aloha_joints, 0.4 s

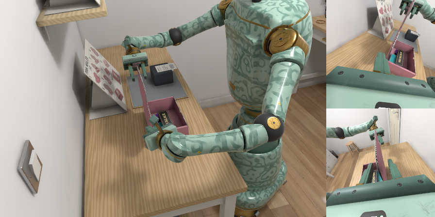R joints 68 22 -48 71 134 -78 -41, 587 -5 246, 0 94 -34, 100 0 1, 41. L joints 54 47 -39 67 148 -80 -56, 601 261 172, 29 -90 -34, -95 -32 1, 0. Torso joints 311. Base. Camera 656 1005 819, -12 -79 -60, -97 22 -9
[0.943, 0.817, -0.682, 1.175, 2.589, -1.390, -0.976, 0.00, 1.192, 0.382, -0.844, 1.238, 2.346, -1.353, -0.709, 0.37, 0.311, 0.000, 0.000, 0.000]

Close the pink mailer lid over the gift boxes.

[0.926, 0.787, -0.674, 1.218, 2.527, -1.328, -0.957, 0.00, 1.189, 0.371, -0.851, 1.245, 2.322, -1.326, -0.703, 0.01, 0.310, 0.000, 0.000, 0.000]
